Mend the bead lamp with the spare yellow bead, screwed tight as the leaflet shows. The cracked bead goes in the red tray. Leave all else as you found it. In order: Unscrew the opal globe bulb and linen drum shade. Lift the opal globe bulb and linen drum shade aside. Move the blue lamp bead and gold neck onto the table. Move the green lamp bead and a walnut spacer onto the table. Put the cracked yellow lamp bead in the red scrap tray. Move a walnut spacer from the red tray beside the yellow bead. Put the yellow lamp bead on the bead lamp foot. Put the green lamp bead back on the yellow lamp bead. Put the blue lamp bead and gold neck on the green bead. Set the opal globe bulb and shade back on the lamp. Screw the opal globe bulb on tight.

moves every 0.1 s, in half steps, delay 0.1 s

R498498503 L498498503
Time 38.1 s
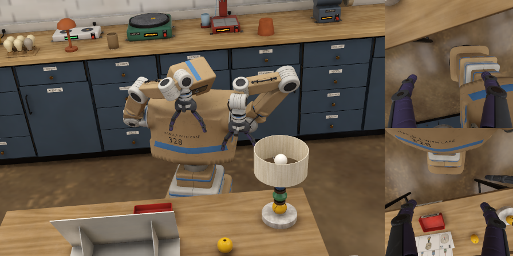C530 R482763698500600500598500480126t500426646i500574647e434727727 L537794700500600500402500520126t500575646i500426647e591723724

R498496503 L498494503
R498488503e501488506 L499486502e497484512
R498478503e501474510 L499478502e494470520
R498468506498500499500e502468508 L498468503e494460520
R498460503e503466502 L498460503e493456519
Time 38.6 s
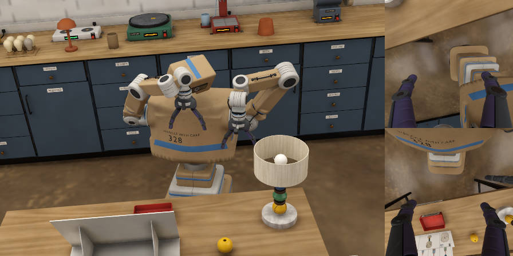C530 R482760698500600500598500480126t500426646i500574647e434724728 L537790700500600500402500520126t500575646i500426647e590720727

R499452502e504466500 L499452502e492450521
R498448503e506466499 L499448502498500499500e492448521
R498452503e506464502 L498450503e492450516
R498458503e504462505 L498456503e494454513
R498460503e504462505 L499460502e496458510
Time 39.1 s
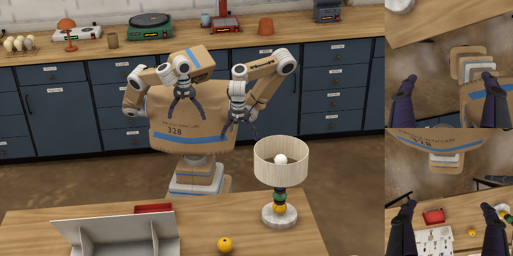C530 R482747699500600500598500480126t500426646i500574647e434713729 L537778700500600500402500520126t500575646i500426647e588707732

R499460502e504462505 L499460502e497458508
R499458502e504460505 L498458503e495456508
R498460503e503458507 L498458503e496456507
R498460503e503458507 L499460502e497456505
R498458503e504460505 L499460502e497458505
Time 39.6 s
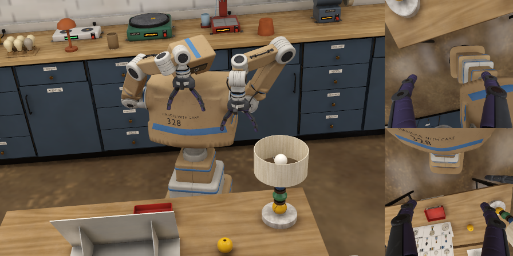C530 R482736699500600500598500480126t500426646i500574647e434702732 L537767700500600500402500520126t500575646i500426647e586694735

R498458503e502460504 L498458503e497458505
R498458503e502460504 L498456503e496458502
R498460503e502460504 L499458502e498460499
R499458502e504460505 L499458502e499460497
R497460501e502460504 L498460503e500460496
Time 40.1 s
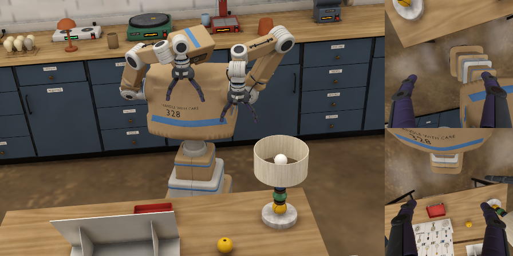C530 R482725699500600500598500480126t500426646i500574647e435690734 L537756700500600500402500520126t500575646i500426647e585683736

R496460502e502460504 L498460503e500460496
R498458503e501458506 L498458503e499460497
R498460503e502460504 L498460503e499460497
R498460503e503462502 L499458502e499460497
R498458503e503460502 L497458501e499460494
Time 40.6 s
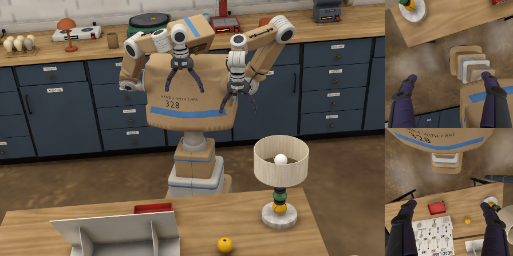C530 R482715698500600500598500480126t500426646i500574647e435679735 L537745700500600500402500520126t500575646i500426647e585672736

R498460503e503460502 L496458502e499460494
R496458502e503460502 L498456503500500500500e499458497
R498460503e502460504 L499460502e499460497
R498464503e502458504 L499466502e502462494
R498476503e501468503 L498476503e501470491
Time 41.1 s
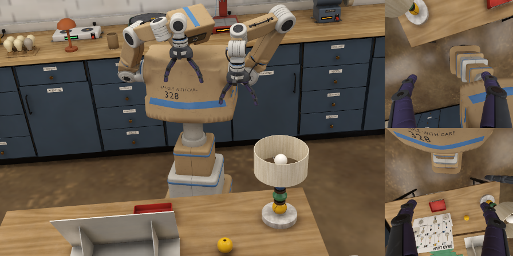C530 R482704698500600500598500480126t500426646i500574647e435667737 L537734700500600500402500520126t500575646i500426647e585660736

Re503484499 L498486503e502484494
R496494502500500500500
hold
R498496503
hold
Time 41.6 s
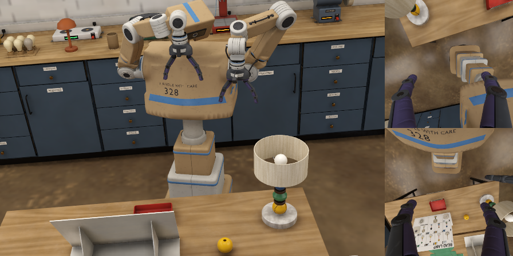C530 R482702698500600500598500480126t500426646i500574647e435662737 L537732700500600500402500520126t500575646i500426647e586656734

hold
L499496502500498500500
L501492498500490504500
L508484491498474511500
L518474483497454519500e540520523
L526468478501436529500e553528532
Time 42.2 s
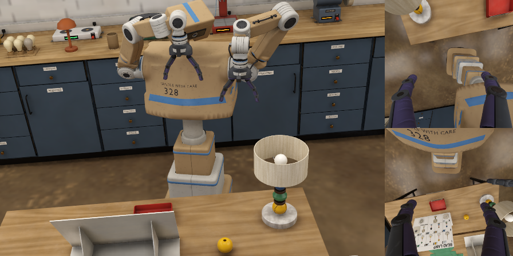C530 R482702698500600500598500480126t500426646i500574647e435662737 L538730698494600499400494506126t500575646i500426647e588658735

L533462474504422538500e567542533
L543462470510410547500e577560532
L548466469522402554500e579576529
L548474469535402560500e575590519
L543486470547406563500e569602506
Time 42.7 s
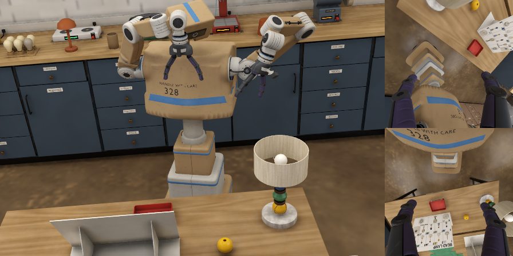C530 R482702698500600500598500480126t500426646i500574647e435662737 L549721689455589491439462430126t500575646i500426647e608673744

L534500469561414567500e560612491
L520512468576426567500e549618472
L500520467583442560500e530610453
L479526466590456552500e516602437
L463528469591470544500e498586428
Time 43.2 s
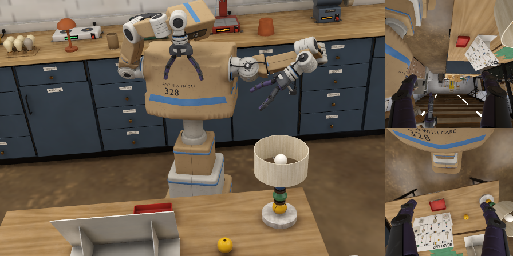C530 R482702698500600500598500480126t500426646i500574647e435662737 L554723679416553494516514402126t500575646i500426647e623704739

L450526475587482531500e486572425
L441522481583492519500e479554418
L439518487572498510500e472538428
L442510491560500503500e472524435
L452510498549502498500e471516448
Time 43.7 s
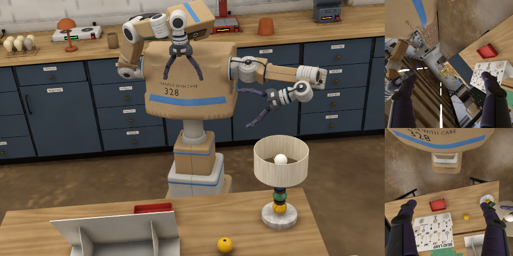C530 R482702698500600500598500480126t500426646i500574647e435662737 L539729673406530517516581444126t500575646i500426647e619722719

L464506501533502497500e480508464
L477502502518502497500e486502477
hold
hold
hold
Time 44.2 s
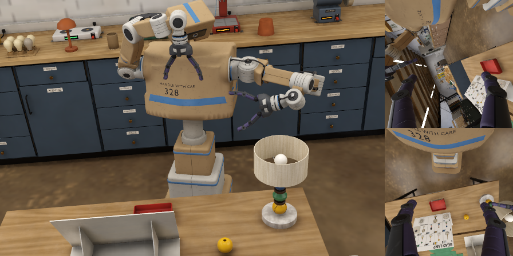C530 R482702698500600500598500480126t500426646i500574647e435662737 L533731672407528525517591463126t500575646i500426647e614724710

hold
L497496505
L495494508
hold
L497496505500500500500
hold
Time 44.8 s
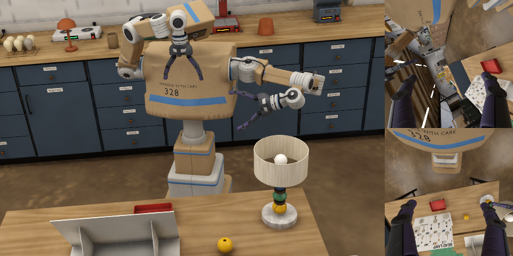C530 R482702698500600500598500480126t500426646i500574647e435662737 L533730673407528525518591463126t500575646i500426647e614724710

hold
L495498504
L491498504506500499500
L479500503517502496500
L464504501530504493500e475498465
L450506501542504486500e467492455
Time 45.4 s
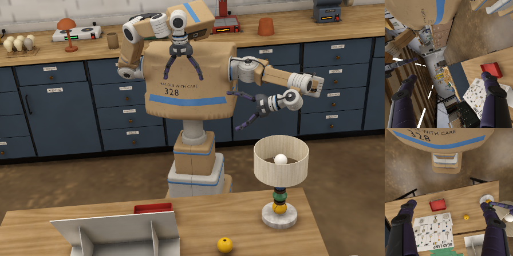C530 R482702698500600500598500480126t500426646i500574647e435662737 L530731673408527528519594471126t500575646i500426647e613725708

L436508504550506477500e451486443
L426512508556506467500e440476434
L420514511559504455500e429460433
L418518514560500439500e414444434
L422520514557492425500e405430440
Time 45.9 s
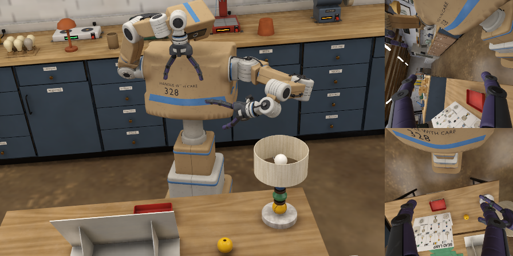C530 R482702698500600500598500480126t500426646i500574647e435662737 L511735674420535548548586518126t500575646i500426647e598719692

L433522509550482413500e399412455
L450522501538470406500e393398475
L470518491524456402500e394394495
L491510477510444402500e396394514
L510496466500434407500e400398531
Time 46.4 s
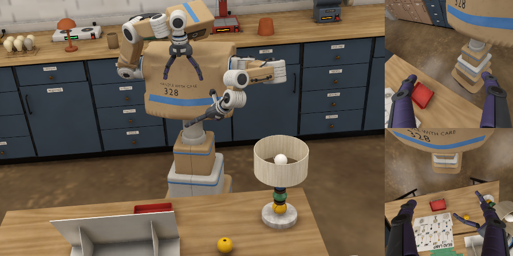C530 R482702698500600500598500480126t500426646i500574647e435662737 L499742673452572550579511561126t500575646i500426647e570695683

L524480458490424415500e406406544
L533464455481422429500e420422551
L538454455474424441500e428434554
L536446461472432454500e438448553
L530448472474444467500e448462545
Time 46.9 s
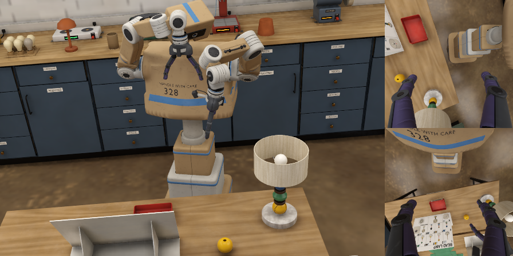C530 R482702698500600500598500480126t500426646i500574647e435662737 L508735660487598516515486598126t500575646i500426647e548671695

L522456481479458477500e461476535
L514472490485476486500
L506488499493490493500
L501498503
hold
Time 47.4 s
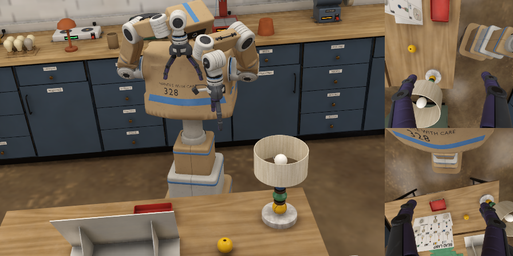C530 R482702698500600500598500480126t500426646i500574647e435662737 L513727655500600501486499599126t500575646i500426647e540664703

hold
hold
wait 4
B501501501
B505508505
B511519512
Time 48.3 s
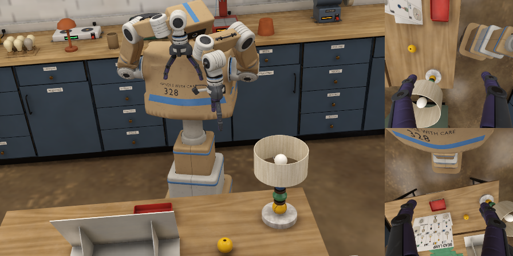C530 R482702698500600500598500480126t500426646i500574647e437662735 L514727654500600500486500599126t500575646i500426647e542664702

B516529520
B522539527
B527547532
B528551534
B530554536
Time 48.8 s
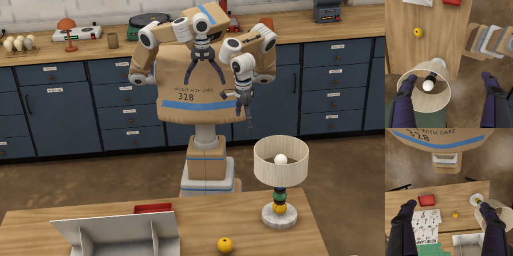C530 R507702683500600500599500489126t500426646i500574647e454663719 L542728642500600501477499597126t500575646i500426647e561665694

B530553536
B527549533
B524542528
B519534523
B513524516
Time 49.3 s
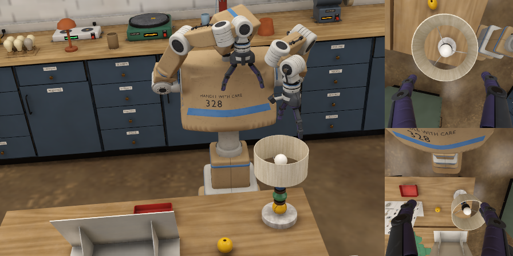C530 R542702667500600500600500502126t500426646i500574647e484662697 L581728631500600501465499594126t500575646i500426647e594664685

B507512508
hold
hold
hold
hold
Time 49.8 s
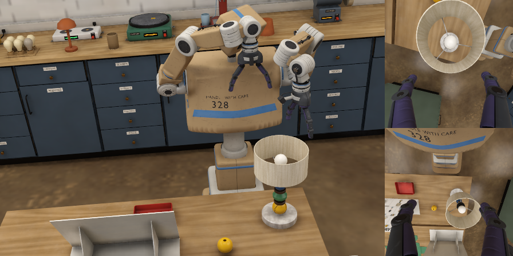C530 R546702665500600500600500504126t500426646i500574647e492662692 L586727631500600501463500593126t500575646i500426647e602664684

hold
hold
hold
hold
hold
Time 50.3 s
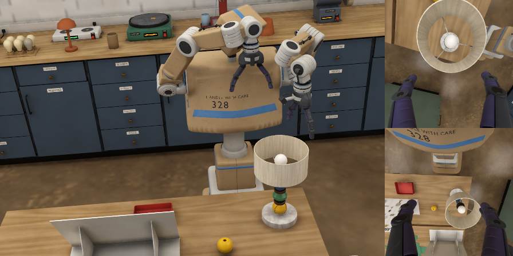C530 R547702665500600500600500504126t500426646i500574647e492662692 L587727630500600501463499593126t500575646i500426647e602664683

hold
E491504
E467512
E434525
E402537
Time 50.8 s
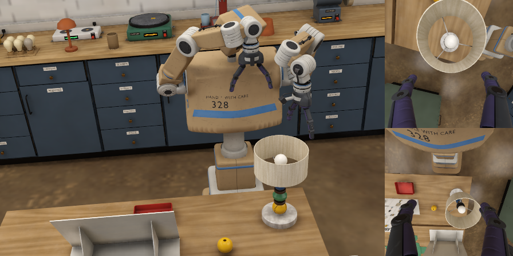C530 R547702665500600500600500504126t500426646i500574647e492662692 L587727630500600501463499593126t500575646i500426647e602664683

E379545
E371548
E380545
E404536
E439523
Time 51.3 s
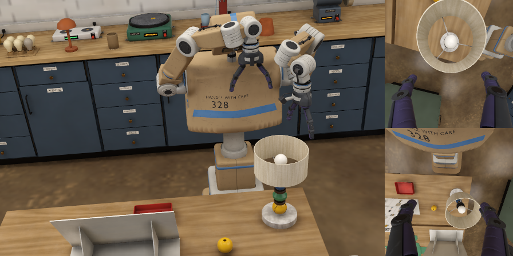C530 R547702665500600500600500504126t500426646i500574647e492662692 L587727630500600501463499593126t500575646i500426647e602664683

hold
hold
hold
hold
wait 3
R496498504500502500500
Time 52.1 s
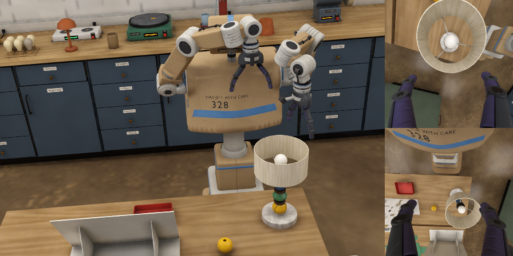C530 R547702665500600500600500504126t500426646i500574647e492662692 L587727630500600501463499593126t500575646i500426647e602664683

R496500504504512498500
R498500504510524493500
R498500504517538489500
R496500506523552487500
R496502506529566488500
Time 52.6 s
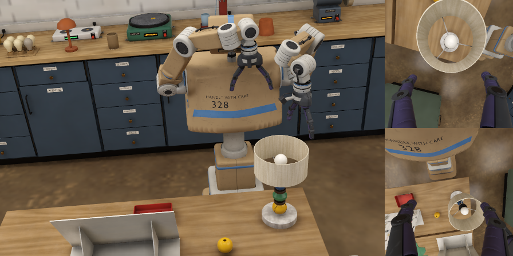C530 R547702666509599512597495474126t500426646i500574647e487661690 L587727630500600501463499593126t500575646i500426647e602664683

R498500502536580490500
R498500498542590492500
R496502492548600493500
R493504486554608497500
R489508481562616503500
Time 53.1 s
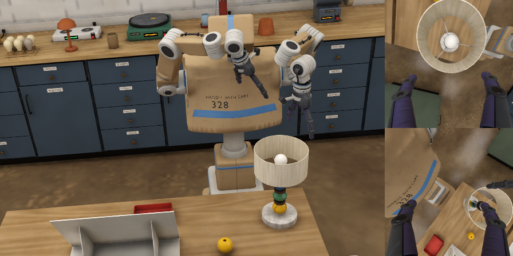C530 R548703665532589531549512414126t500426646i500574647e476661685 L587727630500600501463499593126t500575646i500426647e602664683

R483514473567618508500
R476524467573622514500
R470534466573618518500e423522482
R460544464577618522500e423524486
R452552465577616522500
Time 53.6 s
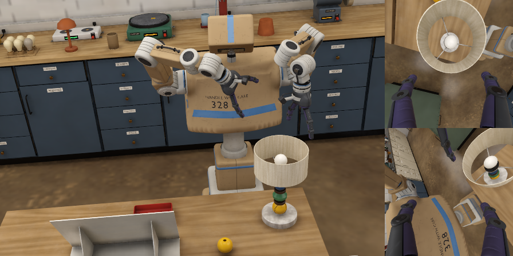C530 R542710656561573531448567446126t500426646i500574647e454665679 L587727630500600501463499593126t500575646i500426647e602664684

R444562469575612524500
R437570475573606524500
R433572482567600522500
R429574488561594523500e436540503
R428574496555588521500e440542505
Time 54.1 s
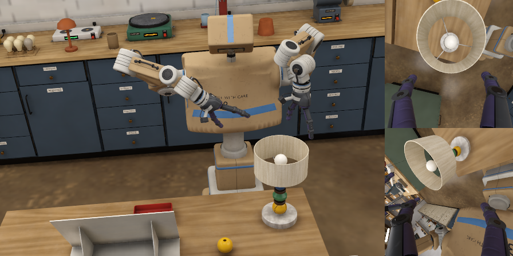C530 R523732647569571510444545569126t500426646i500574647e428676679 L587727630500600501463499593126t500575646i500426647e602664684

R430570500549582519500e449536511
R434562504541572518500e458532510
R438556507533564514500e463528512
R446546509527554513500e470524510
R456538508521544511500
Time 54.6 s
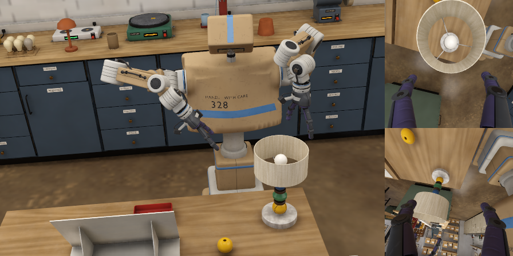C530 R506748647561579495495510599126t500426646i500574647e417684682 L587727630500600501463499593126t500575646i500426647e602664684

R466528508514534507500
R478518507510522505500
R490508505506510504500
hold
hold
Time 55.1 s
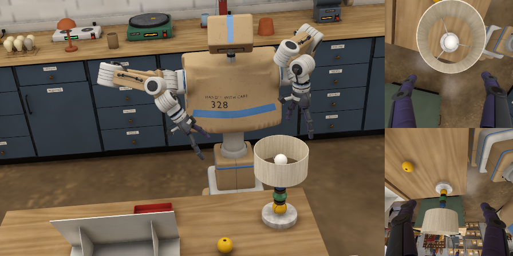C530 R499754648556582490518500598126t500426646i500574647e412688684 L587727630500600501463499593126t500575646i500426647e602664683

R502496504
hold
R504500502t500508500i500492500 L500500504500506500500t500492500i500508500
R516510499500502500500t500512500i500488500 L492500502500524500500t500488500i500512500e490496505
R532524496500504500500t500511500i500489500 L486502501500544500500t500489500i500512500e488494509
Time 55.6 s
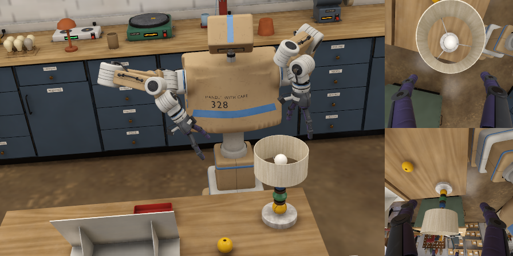C530 R500755648556582490518500598123t500430647i500570647e412688684 L586728630500600501467499595124t500570646i500430647e602664683

R552542491498506500500t500509499i500490499 L488502503500566500500t500491500i500511500e491494511
R567558488498510500500t500507500i500489500 L490502503500582502500t500493500i500511500e492496508
R575562488500514500500i500489500 L492500502500588502500i500511500e494496506
R575562488500514500500t500506500i500488500 L492498502498586502500t500495500i500511500e496496504
R577564488498514500500t500506500i500489500 L490498503498588502500t500494500i500511500e494500500
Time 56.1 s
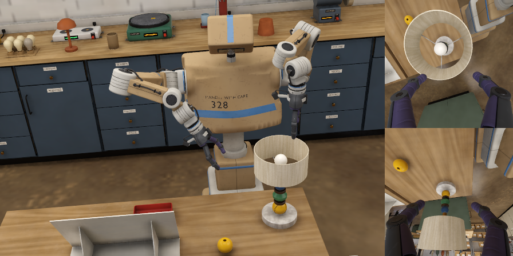C530 R518771644554583486527499596090t500444646i500551647e430691667 L582728630500600501543499590091t500556646i500449647e600661687

R575564488498514498500t500507500i500489500 L492500502500588500500t500493500i500504500e490504495
R573564488498514498500t500508500i500489500 L492500502500590500500t500492500i500504500e490506495
R565556488498512500500t500508500i500495500 L492500502500588500500t500492500i500503500e492506494
R550542491498508500500t500508500i500495500 L492498502500588500500t500502500i500502500e492506496
R532526496t500508500 L492498502500590500500t500494500i500516498e490506495
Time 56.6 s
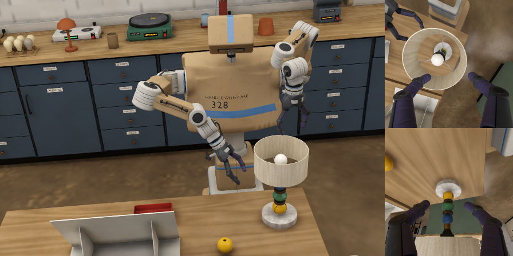C530 R535786640552583480536500593068t500454646i500539647e448699657 L580729630500600501593499536074t500546646i500456647e599662687

R514510499t500503500i500499500 L490500503500588500500t500498500i500502500e492506494
Rt500506499i500486497 L490500503500588500500e492506494
Rt500501500i500499500 L490500503500588500500t500498500e492506494
Rt500509499i500488498 L490500503500588500500e492504496
Rt500501500i500506501 L492498502500588500500e492502498
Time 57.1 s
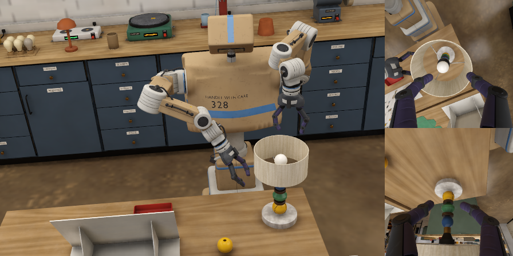C530 R537789640552583479537500593052t500462646i500531646e453702656 L577729629500600501584500446068t500543647i500459647e597662687

L492498502500588500500e494506498
L492500502498588500500e494504498
L492500502500590500500e492504498
L492498502500588500500e492504494
L490500503500588500500e494506494
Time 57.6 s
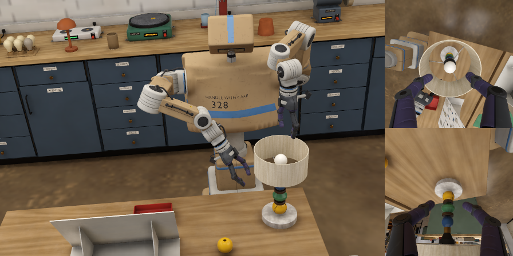C530 R537789639552583479537500593056t500463646i500536646e453702656 L575729629500600500515500401067t500543647i500459647e595662687

L490500503500586500500e492504498
L492500502500588500500e494504498
L492500502500588502500e496504494
L492500500500590502500e494506494
L492500500498590500500e492506494
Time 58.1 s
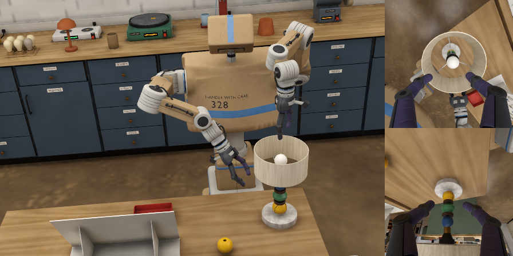C530 R537789640552583479537500593056t500463646i500536646e453702656 L573730629500600501443501418067t500543647i500459647e594662687

L492500502498588500500e494504496
L492500502500586500500e494504496
L492500502500588500500e492506494
L492502502498588500500e494506494
L492502502498588500500e496506494
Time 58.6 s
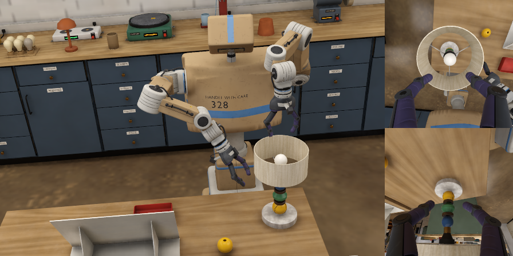C530 R537789639552583479537500593056t500463646i500536646e453702656 L570731628500600500400500497067t500543647i500459647e593662687

L492502502500586500500e494506494
L492504502500586500500e494506492
L490508503500586500500
L490512503500570500500
L494520502500542500500
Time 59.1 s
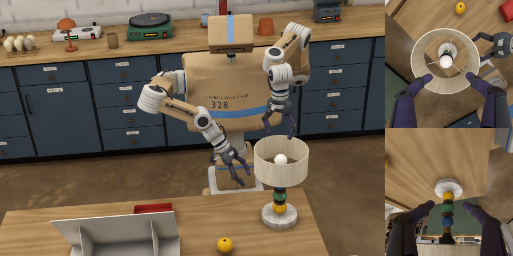C530 R537789639552583479537500593056t500463646i500536646e453702656 L568733628500600500423500563067t500543647i500459647e592662687

L500522502500516500500
L500512502500504502500
hold
hold
L502498504498500500500
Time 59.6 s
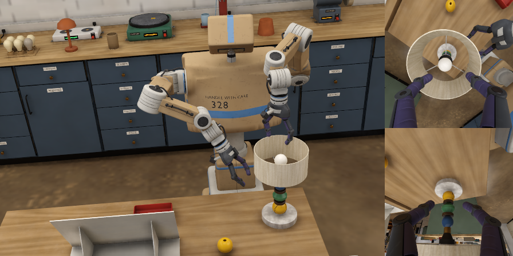C530 R537789639552583479537500593056t500463646i500536646e453702656 L567737628500600500432500573067t500543647i500459647e593663686

hold
L500498502500500500500
R500496504
hold
R502496504
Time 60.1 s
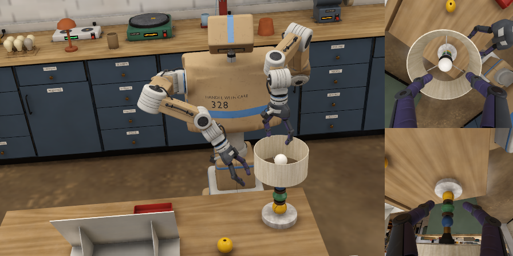C530 R537789640552583479537500593056t500463646i500536646e453702656 L567737628500600500432500573067t500543647i500459647e593663686

hold
R500496502
L502500504
L506512500
L510528497
L514548495
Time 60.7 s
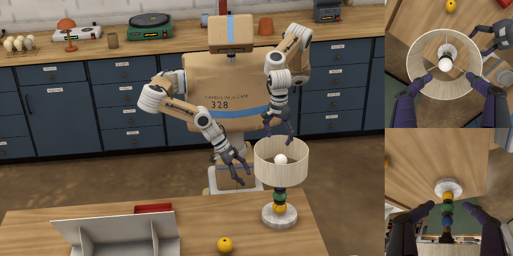C530 R537788640552583479537500593056t500463646i500536646e453702656 L568738628500600500432500573067t500543647i500459647e594663686

L514558495t500495500i500505500
L508556498e516528469
L502546502e514528471
L502538504t500495500i500505500
L502532502t500495500i500505500
